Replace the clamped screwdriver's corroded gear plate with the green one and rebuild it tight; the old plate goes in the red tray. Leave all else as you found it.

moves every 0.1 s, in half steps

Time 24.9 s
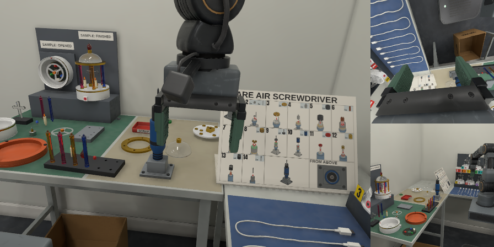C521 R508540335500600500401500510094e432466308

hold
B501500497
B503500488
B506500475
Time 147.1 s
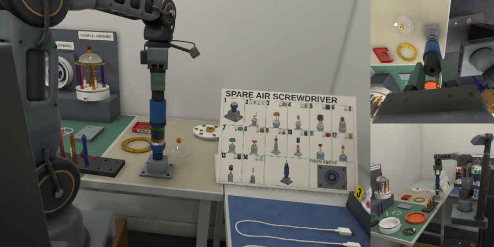C521 R483543428500600500504500400036e441491354

R500506500500548500500
R500506500500548500500
R500506500500548500500
R500508500500548500500
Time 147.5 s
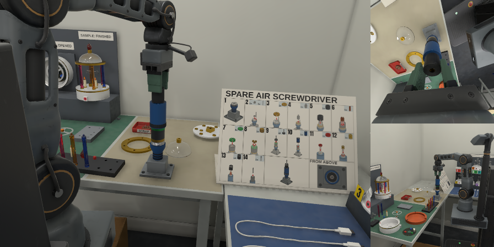C521 R483544428500600500469500405036e441491354

R500510500500548500500
R500506500500544500500
R500502500500528500500
hold
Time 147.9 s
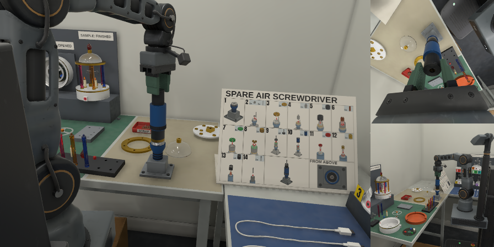C521 R483545428500600500446500416036e441491354

hold
hold
R500504500500530500500
R500508500500562500500
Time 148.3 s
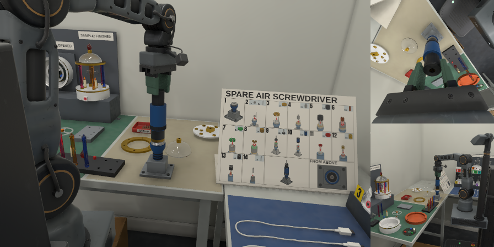C521 R483546428500600500434500425036e441491354

R500512500500578500500
R500510500502578500500
R500510500502578500500
R500510500500578500500
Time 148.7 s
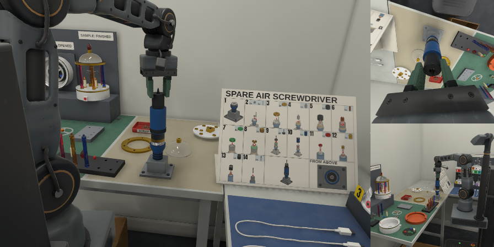C521 R483548428500600500404500471036e441491354

R500510500500578500500
R500510500500574500500
R500504500500548500500
R500502500500518500500
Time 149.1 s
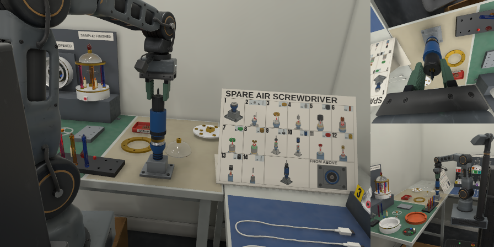C521 R483550428500600500401500513036e441491355

hold
hold
R500504500500520500500
R500508500500540500500
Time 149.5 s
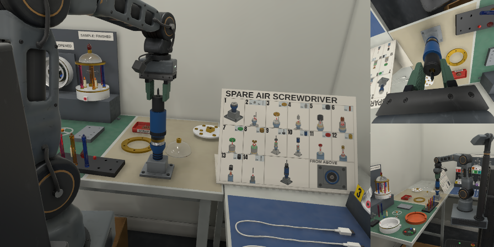C521 R483551428500600500403500523036e441491355

R500512500500548500500
R500512500500546500500
R500512500500548500500
R500512500500548500500
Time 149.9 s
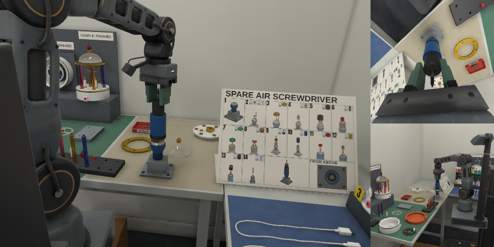C521 R483553428500600500416500555036e441491355

R500512500500548500500
R500512500500548500500
R500506500500556500500
R500502500500566500500
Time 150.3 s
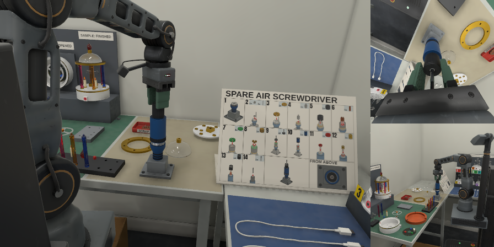C521 R483555428500600500444500583036e441491355

R500500500500570500500
R500500498500572500500
R500500500500572500500
R500500502500570500500
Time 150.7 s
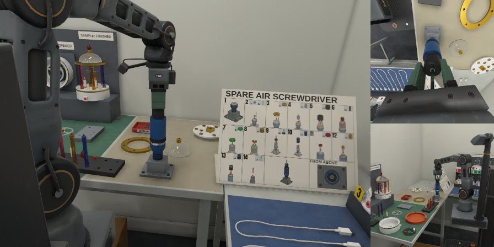C521 R483556428500600500492500600036e441491355

R500502502500554500500
R500506500500538500500
R500506498502530500500
R500506500500528500500
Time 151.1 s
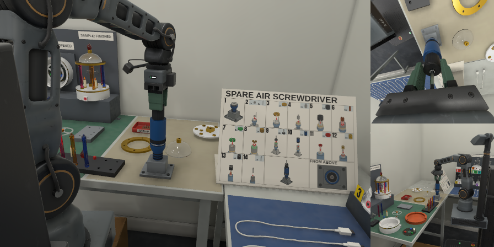C521 R483557428500600500521500598036e441491355

R500504500500518500500
hold
R500502500
hold
R500502500500506500500
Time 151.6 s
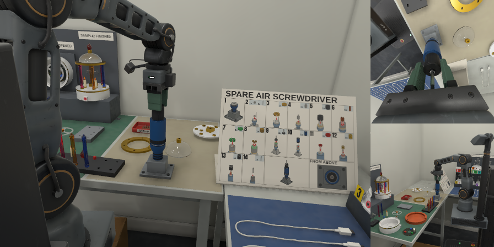C521 R483557428500600500526500596036e441491355

R500502500500544500500
R500502500500584500500
R500502500500606500500
R500502500500610500500
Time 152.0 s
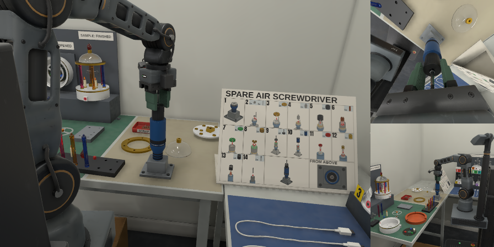C521 R483557428500600500576500565036e441491355

R500502500500612500500
R500502500500612500500
R500502500500612500500
R500502500500604500500
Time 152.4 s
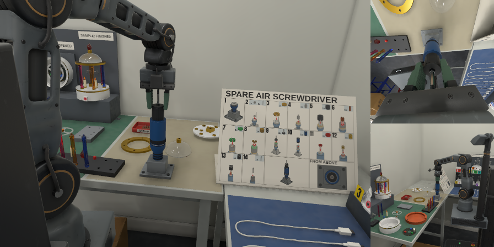C521 R483557428500600500600500491036e441491355

R500502500500566500500
R500502500500526500500
hold
hold
R500504500500500500510
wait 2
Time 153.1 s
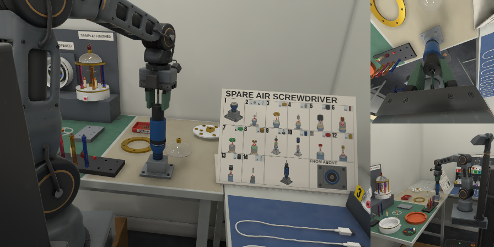C521 R483557428500600500596500470036e441491355

hold
hold
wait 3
R500502500
hold
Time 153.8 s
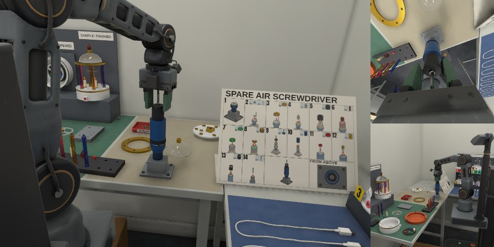C521 R483557428500600500596500471046e441491355

R500500500500474500500
R500500500500430500500
R500500500500398500500
R500500500500386500500
